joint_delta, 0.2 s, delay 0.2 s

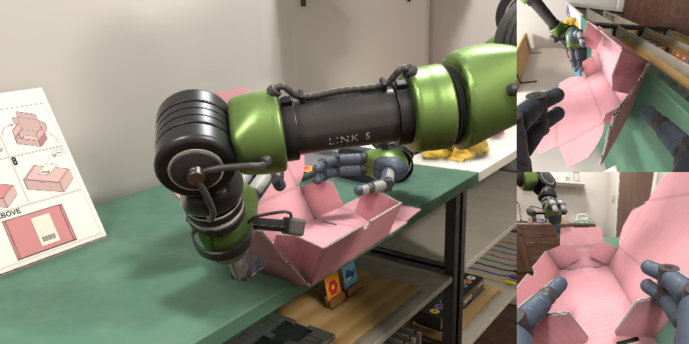R joints 9 14 38 69 -106 -45, 478 -46 909, 39 92 -5, 92 -38 11, 81, tips 0 -49 146, 12 50 147, -12 50 147. L joints 32 4 81 29 -93 -116, 463 252 938, 16 -92 -35, 4 36 -93, 85, tips 0 52 146, 12 -50 147, -12 -50 147. Torso joints 778. Base. Camera 112 851 1189, 49 -83 -26, -87 -49 -6

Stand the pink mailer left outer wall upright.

R500502490498502492502t500498500i500500500m500500500 L503579358552524467510t500505500i500495500m500495500 B500500500
